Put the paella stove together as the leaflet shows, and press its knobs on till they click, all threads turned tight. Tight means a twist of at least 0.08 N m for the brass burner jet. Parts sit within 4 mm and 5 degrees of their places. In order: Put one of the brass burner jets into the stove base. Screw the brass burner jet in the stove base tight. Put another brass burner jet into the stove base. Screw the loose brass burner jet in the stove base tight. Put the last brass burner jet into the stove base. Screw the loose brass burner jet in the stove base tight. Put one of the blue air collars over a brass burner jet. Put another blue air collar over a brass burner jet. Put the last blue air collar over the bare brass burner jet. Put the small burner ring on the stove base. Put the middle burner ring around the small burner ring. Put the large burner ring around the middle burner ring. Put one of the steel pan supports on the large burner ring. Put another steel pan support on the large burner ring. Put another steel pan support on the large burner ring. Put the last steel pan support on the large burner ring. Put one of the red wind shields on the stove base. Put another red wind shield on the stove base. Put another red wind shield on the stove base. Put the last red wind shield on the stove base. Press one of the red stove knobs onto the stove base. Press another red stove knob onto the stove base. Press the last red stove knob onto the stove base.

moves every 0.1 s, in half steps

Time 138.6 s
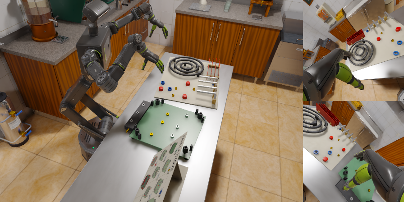C541 R508697555501600500600499494096t515488623i521606624m504606625r487607622l472604602e447683497 L519690655500600500400500505096t515512623i521394624m504394625r487393622l472396602e476675723

R499498501 L499498501
R497498503
R496500504503500500500
R493502510509500503500
R490502516516500504500
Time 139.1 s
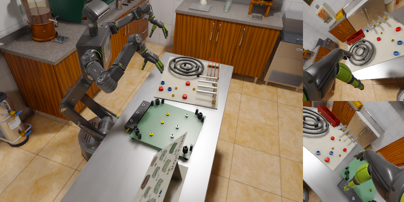C541 R507697556499600504600501494096t515488623i521606624m504606625r487607622l472604602e446683497 L519690655500600500400500505096t515512623i521394624m504394625r487393622l472396602e476675723

R489502520521500504500
R486504526527500507500e486506492
R481504532533502509500e480504489
R477500536540504510500e477506489
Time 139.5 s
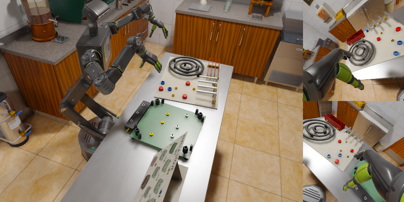C541 R504699563494597525600507494096t515488623i521606624m504606625r487607622l472604602e443685496 L519690655500600500400500505096t515512623i521394624m504394625r487393622l472396602e476675723

R474494542546504513500e476510488
R471486544551506516500e476514488
R470478546558510520500e470510488
R468468547566512524500e466512487
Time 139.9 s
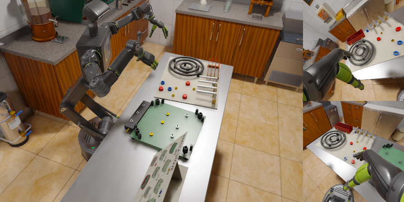C541 R498695574485577562597523494096t515488623i521606624m504606625r487607622l472604602e437687493 L519691655500600500400500505096t515512623i521394624m504394625r487393622l472396602e476675723

R468454545570514528500e464516485
R470442537574518532500e459514485
R477430527579520537500e453510485
R483418514583524541500
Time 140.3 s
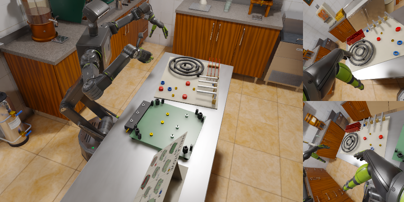C541 R493680582483527595588547502096t515488623i521606624m504606625r487607622l472604602e429690490 L519690655500600500400500505096t515512623i521394624m504394625r487393622l472396602e477675723

R492408500587526545500
R502404480592528552500
R513404457594528555500
R524406434597530557500
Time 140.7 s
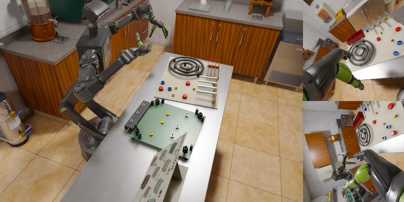C541 R495657576507457590568568527096t515488623i521606624m504606625r487607622l472604602e418692488 L519690655500600500400500505096t515512623i521394624m504394625r487393622l472396602e477675723

R534418413600532560500
R539436390602532562500
R543456375606532563500
R547474373607530561500
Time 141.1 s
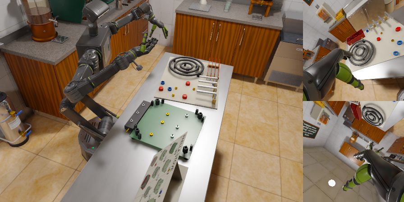C541 R506643548552421531548558566096t515488623i521606624m504606625r487607622l472604602e405693487 L519690655500600500400500505096t515512623i521394624m504394625r487393622l472396602e477675723

R552484408603522554500
R557488461597510546500
R559494499591500541500
R556504517586498541500
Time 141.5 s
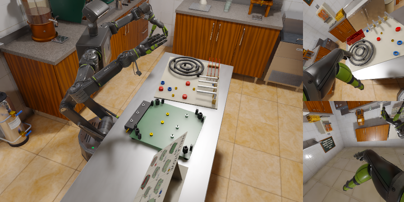C541 R520643537578442476538515591096t515488623i521606624m504606625r487607622l472604602e412693487 L519690655500600500400500505096t515512623i521394624m504394625r487393622l472396602e477675723

R549518527582498542500e582492510 L497498503e500500500
R540530536577500546500
R531538543572502547500
R524552548569502549500
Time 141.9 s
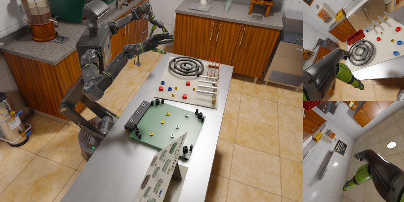C541 R529653544590492457540476588096t515488623i521606624m504606625r487607622l472604602e429691490 L519690655500600500400500505096t515512623i521394624m504394625r487393622l472396602e477675723

R518562539569506555500e558476520
R510572518571514559500e537466516
R497572497568520559500e517466511
R486568489563522558500e504468507
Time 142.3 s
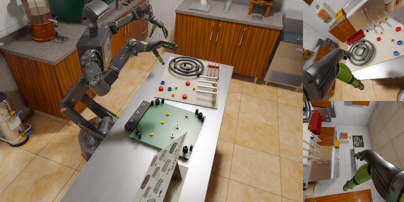C541 R530671547575552459564458564096t515488623i521606624m504606625r487607622l472604602e438686493 L519690655500600500400500505096t515512623i521394624m504394625r487393622l472396602e477675723

R477558489558526555500e502470504
R470550491552528550500e499472504
R467542494546530547500e494468503
R463534495542530543500e496472504
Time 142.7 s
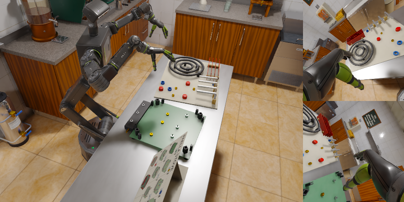C541 R523683545542587474589467533096t515488623i521606624m504606625r487607622l472604602e437679494 L519690655500600500400500505096t515512623i521394624m504394625r487393622l472396602e477675723

R460526498535528539500e496476504
R462520499530526535500e496478504
R465514499526526531500e496478504
R467510499522524526500e497484503
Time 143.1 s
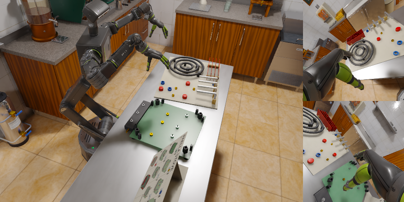C541 R514688545515598489599485508096t515488623i521606624m504606625r487607622l472604602e436674495 L519690655500600500400500505096t515512623i521394624m504394625r487393622l472396602e477675723

R469506501517520522500e497486503
R475504501515516519500e497488503
R480502500510512515500e497490503
R483500500507510510500e499494501
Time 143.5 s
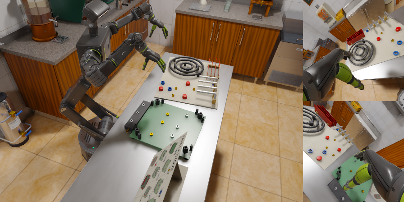C541 R509690545502600499600498496096t515488623i521606624m504606625r487607622l472604602e435672495 L519691655500600500400500505096t515512623i521394624m504394625r487393622l472396602e477675723

R490498502503506506500e501496501
R493498502e501496501
hold
hold
R499498501
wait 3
